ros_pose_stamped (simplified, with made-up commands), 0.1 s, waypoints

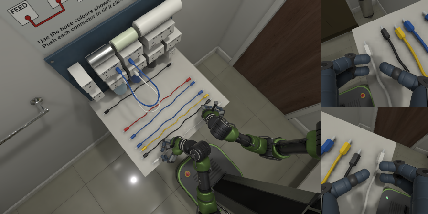R 420 -178 41, 14 -71 -69, -89 -40 22, 15, tips 0 -17 129, 12 16 130, -12 15 130. L 417 218 40, 16 71 -69, 89 -41 -22, 15, tips 0 17 129, 12 -15 131, -12 -15 131. Base. Camera 417 254 991, 20 -20 -96, -65 -76 2
right_pose: {position: {x: 0.4197, y: -0.1780, z: 0.0407}, orientation: {x: 0.795, y: -0.463, z: 0.260, w: 0.292}}
right_gripper: {position: 0.0153}
right_thumb: {thumb_x: 0.0000, thumb_y: -0.0169, thumb_z: 0.1293}
right_index: {index_x: 0.0115, index_y: 0.0158, index_z: 0.1303}
right_middle: {middle_x: -0.0115, middle_y: 0.0153, middle_z: 0.1302}
left_pose: {position: {x: 0.4169, y: 0.2177, z: 0.0401}, orientation: {x: -0.797, y: -0.459, z: -0.265, w: 0.290}}
left_gripper: {position: 0.0153}
left_thumb: {thumb_x: 0.0000, thumb_y: 0.0170, thumb_z: 0.1290}
left_index: {index_x: 0.0115, index_y: -0.0152, index_z: 0.1305}
left_middle: {middle_x: -0.0115, middle_y: -0.0155, middle_z: 0.1307}
base: {forward: 0.0000, left: 0.0000, turn_left: 0.000}

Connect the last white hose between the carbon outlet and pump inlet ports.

right_pose: {position: {x: 0.4186, y: -0.2047, z: 0.0287}, orientation: {x: 0.797, y: -0.463, z: 0.260, w: 0.289}}
right_gripper: {position: 0.0158}
right_thumb: {thumb_x: 0.0000, thumb_y: -0.0171, thumb_z: 0.1297}
right_index: {index_x: 0.0115, index_y: 0.0165, index_z: 0.1311}
right_middle: {middle_x: -0.0115, middle_y: 0.0154, middle_z: 0.1301}
left_pose: {position: {x: 0.4153, y: 0.2443, z: 0.0286}, orientation: {x: -0.797, y: -0.458, z: -0.267, w: 0.289}}
left_thumb: {thumb_x: 0.0000, thumb_y: 0.0171, thumb_z: 0.1292}
left_index: {index_x: 0.0115, index_y: -0.0158, index_z: 0.1306}
left_middle: {middle_x: -0.0115, middle_y: -0.0157, middle_z: 0.1304}
base: {forward: -0.0003, left: 0.0001, turn_left: 0.000}
